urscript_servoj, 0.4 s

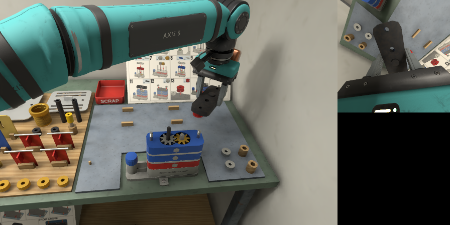R joints 4 15 78 0 87 -17, 807 -54 152, 0 0 -100, -23 97 0, 56. Camera 337 -333 512, 57 53 -63, 71 -70 5
servoj([0.0737, 0.2544, 1.3554, 0.0046, 1.5228, -0.3044])
rq_move(126)

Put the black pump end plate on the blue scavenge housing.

servoj([0.1129, 0.0652, 1.5186, -0.0050, 1.5556, 0.2443])
rq_move(150)
